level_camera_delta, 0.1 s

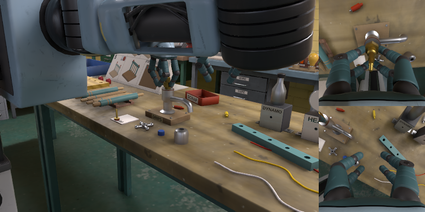R 153 126 675, 12 91 38, 95 0 -30, 37, tips 18 -26 131, 19 27 131, -19 26 131, -19 -26 131. L 14 191 857, 0 100 0, 59 0 -81, 21, tips 19 18 130, 19 -19 131, -19 -6 127, -19 6 127. Base. Camera 1174, 0 30 95, 100 -1 0

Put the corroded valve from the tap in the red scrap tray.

R500500500500500500499t500499500i500500500m500500500r500500500 L500500500500500500485t500486495i500524489m500508496r500491495 B500500500
